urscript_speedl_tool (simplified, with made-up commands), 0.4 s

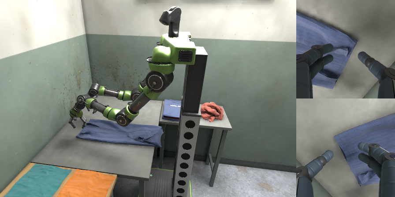R -480 825 1358, 0 100 0, 88 0 -47, 46, tips 0 -32 146, 12 31 147, -12 31 147. L -513 825 1129, 0 100 0, -99 0 -13, 46, tips 0 32 146, 12 -31 146, -12 -31 147. Base. Camera 1760, 1 46 89, 100 -2 0

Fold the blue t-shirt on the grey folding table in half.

right: speedl(in_tool([-0.015, 0.004, 0.054, -0.01, 0.01, -0.24]), a=5)
right: rq_move(161)
right: set_thumb([0.000, 0.000, 0.000])
right: set_index([0.000, 0.000, 0.000])
right: set_middle([0.000, 0.000, 0.000])
left: speedl(in_tool([-0.022, -0.006, 0.052, -0.02, 0.01, 0.19]), a=5)
left: rq_move(161)
left: set_thumb([0.000, 0.000, 0.000])
left: set_index([0.000, 0.000, 0.000])
left: set_middle([0.000, 0.000, 0.000])
set_base([0.000, 0.000, 0.000])
